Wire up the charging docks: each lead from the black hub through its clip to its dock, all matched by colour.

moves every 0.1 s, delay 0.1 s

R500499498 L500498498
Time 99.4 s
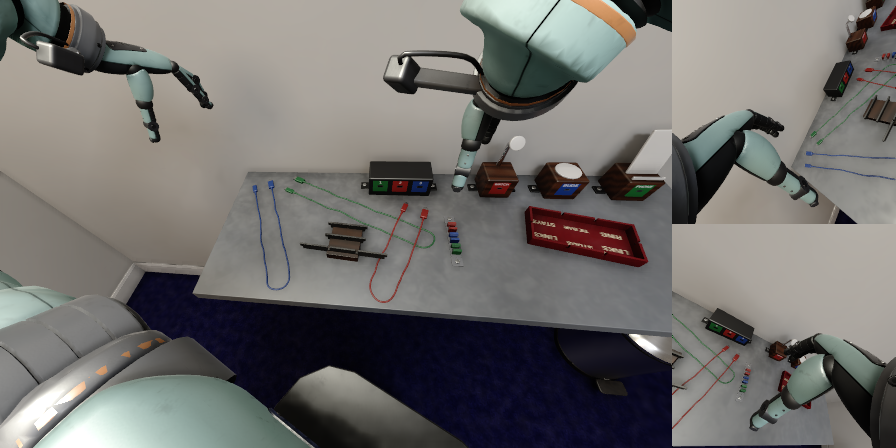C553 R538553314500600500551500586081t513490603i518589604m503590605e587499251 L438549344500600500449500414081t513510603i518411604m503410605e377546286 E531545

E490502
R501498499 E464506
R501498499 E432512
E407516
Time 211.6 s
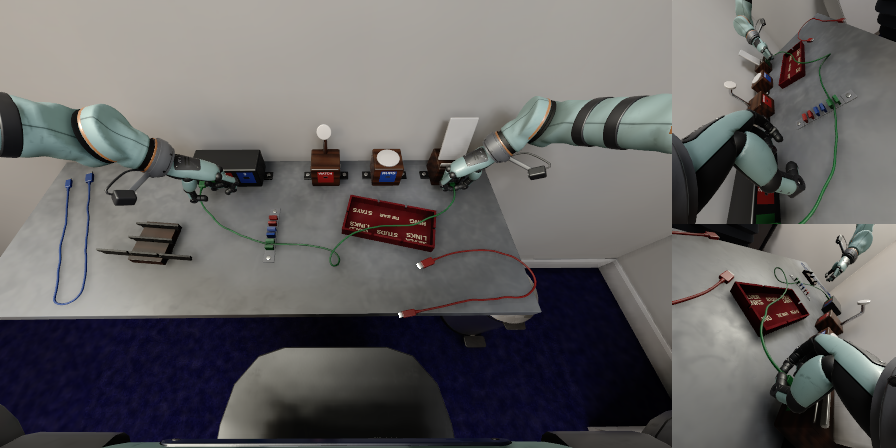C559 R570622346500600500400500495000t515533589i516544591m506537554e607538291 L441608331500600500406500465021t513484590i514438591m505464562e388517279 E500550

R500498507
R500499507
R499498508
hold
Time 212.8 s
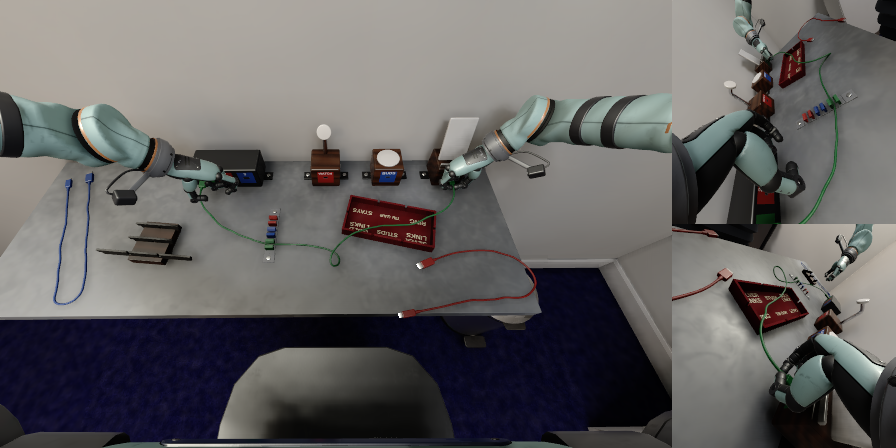C560 R570622346500600500400500495000t517533589i516544591m506538553e607538291 L441608331500600500406500465021t513484590i514438591m505464562e388517279 E500550

R500498499t501517489i504484488m500500501
Rt499503497i501499496m500499505
R500496497t498490502i499512500m500499507
R499489491t497487502i498515500
R497482483500498500500t498485503i498515502m500500505
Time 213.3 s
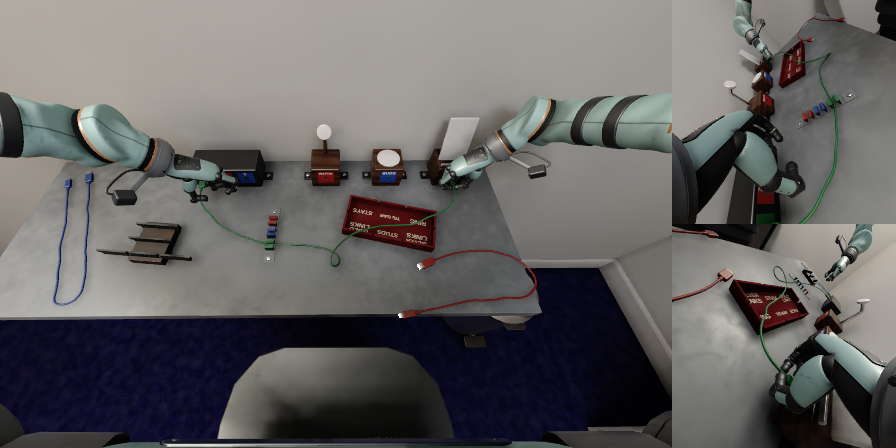C560 R570621345500600500400500495002t515529590i516550590m506536558e609536289 L441608331500600500406500465021t513484590i514438591m505464562e388516278 E500550

R490482470500492500500t499492501i499507501
R483487460499485499500t500498499i500502500
R480492459499477499500i500499500
R480496461498471499500
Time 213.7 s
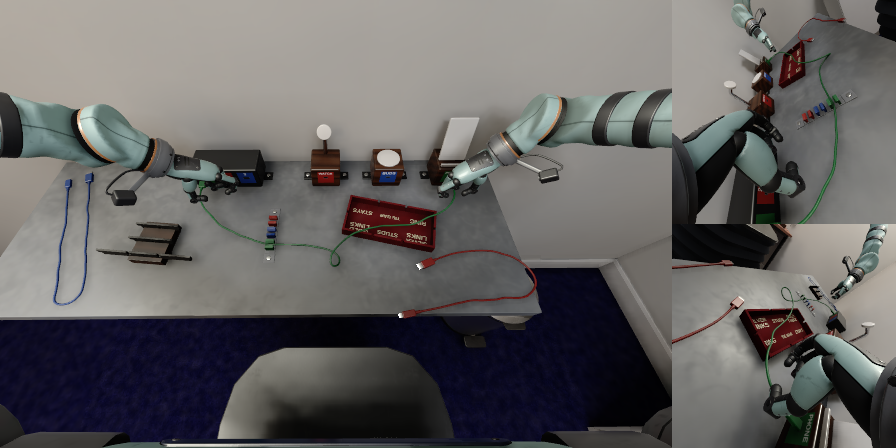C560 R565615332501600500402501479017t514519591i514560591m506537562e612529285 L441608331500600500406500465021t513484590i514438591m505464562e388517279 E500550

R481499464498469499500
R482499465498469499500
R482499465499469499500e484493512
R482499465499469499500
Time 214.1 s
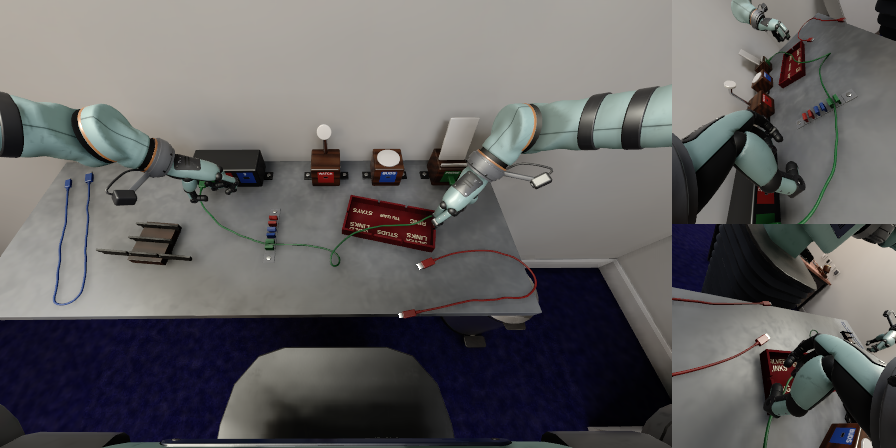C560 R557615317503600499422502438016t514519590i514560592m506537562e607526288 L441608331500600500406500465021t513484590i514438591m505464562e388516278 E500550

R483498466499470498500
R483498466500470498500
R483499466500469499500
R483499466499469499500
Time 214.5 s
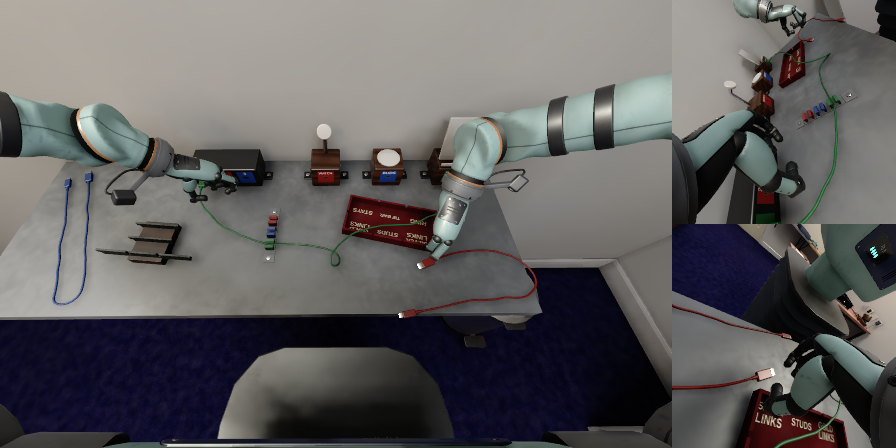C560 R549615302505600501458504409016t514519590i514560592m506537562e599523294 L441608331500600500406500465021t513484590i514438591m505464562e388516278 E500550

R483499466499470499500
R483500465500471499500
R482504462500476499500e464499515
R481508462500482499500
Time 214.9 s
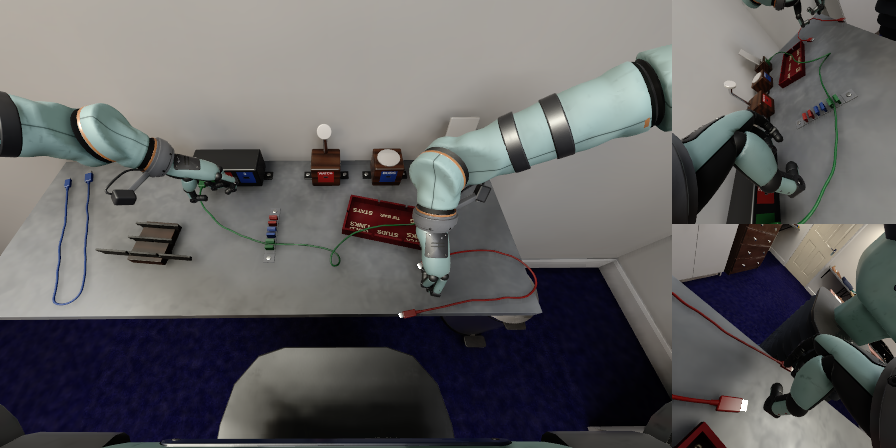C560 R541615287506600504502504400016t514519590i514560592m506537562e585521300 L441608331500600500406500465021t513484590i514438591m505464562e388516278 E500550

R484510468500489500500
R489509476500495501500
R495505487
hold
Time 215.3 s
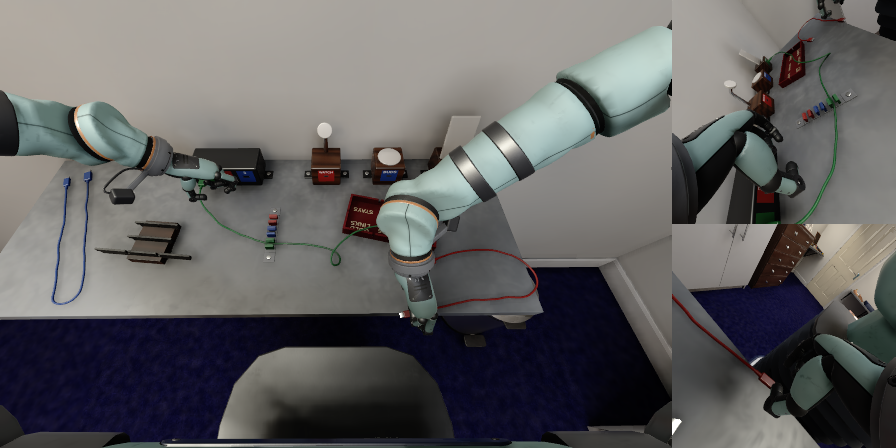C560 R535619275506600505517504402016t514519590i514560592m506537562e576524304 L441607330500600500406500465021t513484590i514438591m505464562e388516278 E500550

R501499499
hold
hold
hold
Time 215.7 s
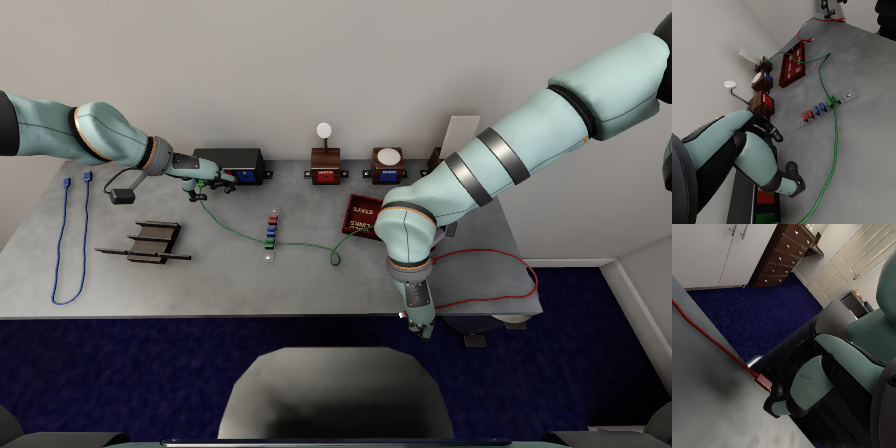C560 R535619275505600505516504401016t514519590i514560592m506537562e576524304 L441607330500600500406500465021t513484590i514438591m505464562e388516278 E500550

R501499499
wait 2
R506505501497498499500
R510510503494497499500
R508511502
R503510500
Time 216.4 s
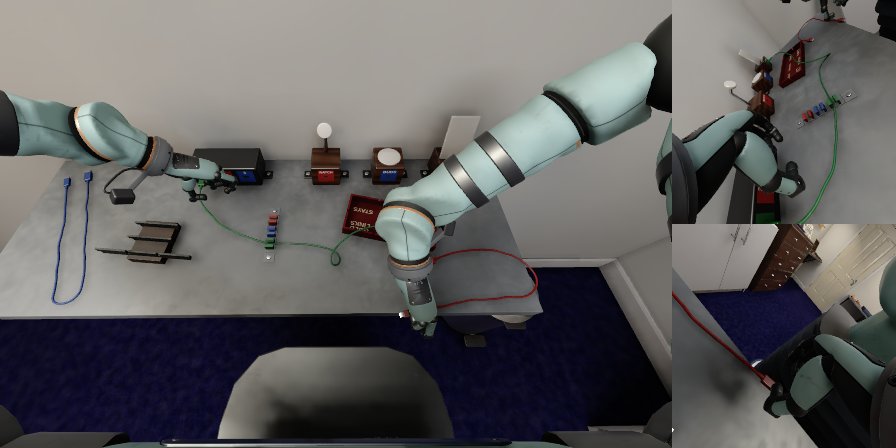C560 R537622276506600499519498402016t514519590i514560592m506537562e577528304 L441607330500600500406500465021t513484590i514438591m505464562e388516278 E500550

R501508499
R501507499500500499500
R501508499
R501509499
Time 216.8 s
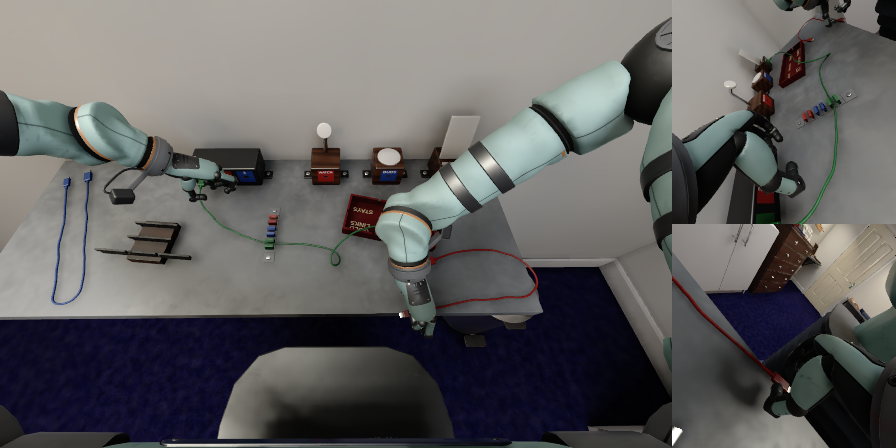C560 R538627276507600499519498402016t514519590i514560592m506537562e576531305 L441607330500600500406500465021t513484590i514438591m505464562e388516278 E500550

R500505499
hold
R501500499
Rt499500501
Rt500502501i500497500
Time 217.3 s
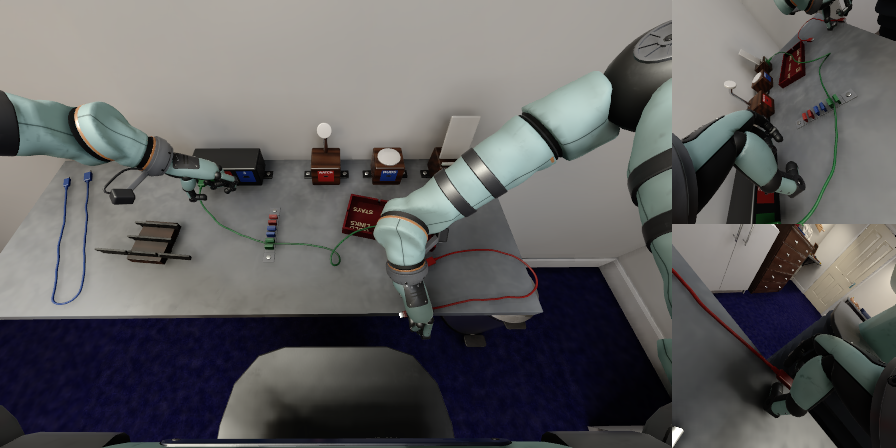C560 R538629276507600499519498402016t514519590i514560592m506537562e575532306 L441607330500600500406500465021t513484590i514438591m505464562e388516278 E500550

Rt500504501i500495500
Rt500504501
Ri500495500
Rt500503500i500495500
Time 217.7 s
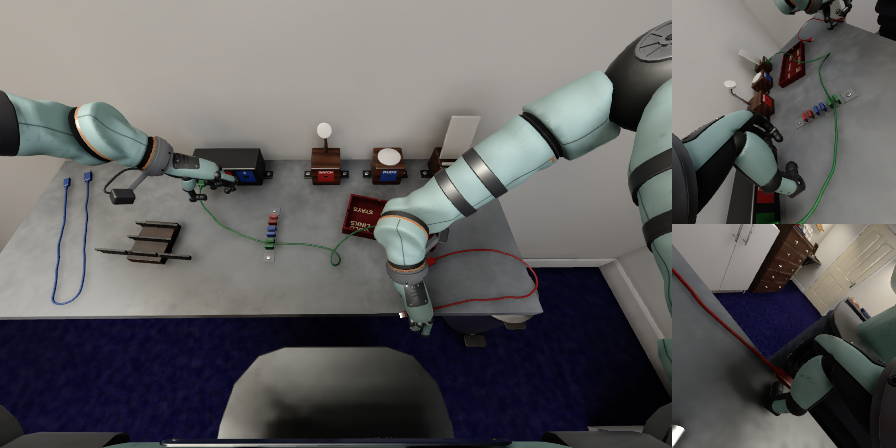C560 R538628276507600499519498402011t514522590i515554592m506537562e576532305 L441607330500600500406500465021t513484590i514438591m505464562e388516278 E500550

Rt500503500i500495500
Rt500503500i500495500
Rt500503501i500495500
Rt500503501i500495500
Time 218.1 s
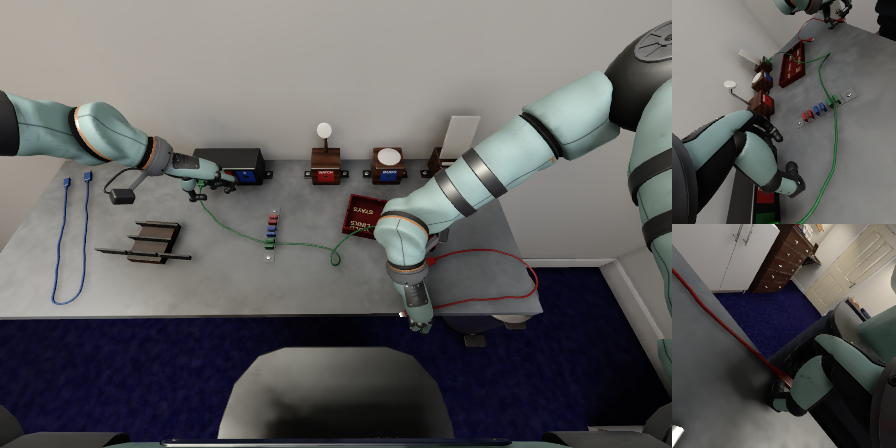C560 R538629276507600499519498402005t514525590i515549592m506537562e575532305 L441607330500600500406500465021t513484590i514438591m505464562e388516278 E500550

Ri500499500
Rt501508497i502492495m500500499
Rt502517491i504484487m500500497
R501499499t503523486i505479482
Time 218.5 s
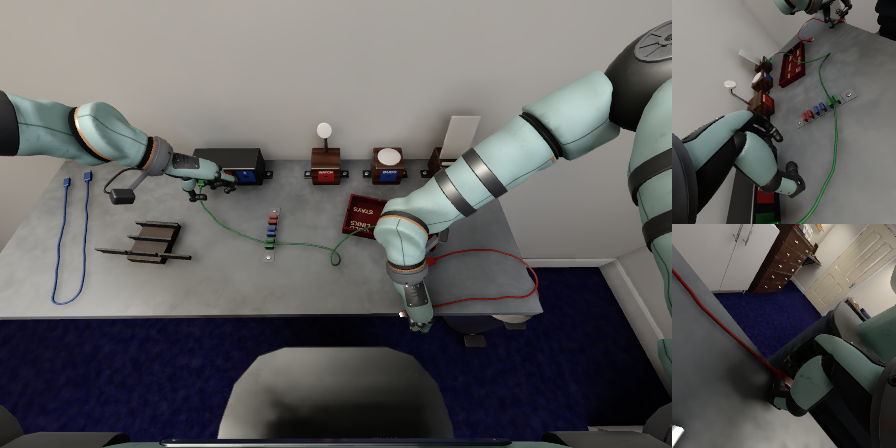C560 R538629276507600499519498402002t514527590i516546591m506537561e575532306 L441607330500600500406500465021t513484590i514438591m505464562e388516278 E500550

R501495499i504480484m500500497
R500491499t504523485i505479485m500500497
R500486499
R501484499m500500497
